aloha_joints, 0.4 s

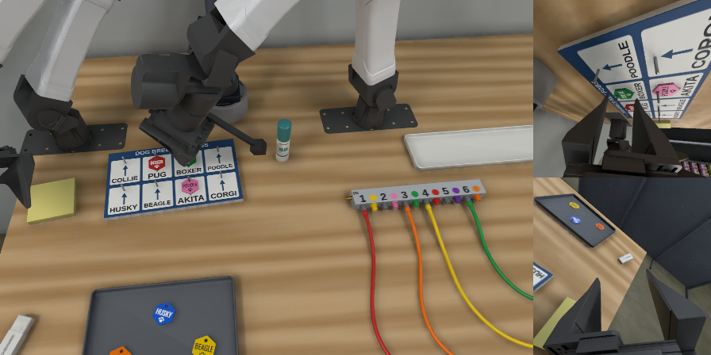R joints -57 -45 164 28 32 84, 278 -326 936, 87 23 -44, 48 -63 61, 75. L joints 72 13 113 31 70 -40, 143 -70 850, -22 -45 -86, 90 -45 0, 42. Camera 588 17 1405, -56 7 -82, 11 99 2
[1.265, 0.231, 1.964, 0.549, 1.216, -0.696, 0.56, -0.988, -0.779, 2.863, 0.492, 0.554, 1.471, 1.00]

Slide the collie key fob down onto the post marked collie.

[1.259, 0.239, 1.983, 0.521, 1.207, -0.699, 0.56, -0.988, -0.779, 2.863, 0.492, 0.554, 1.471, 1.00]
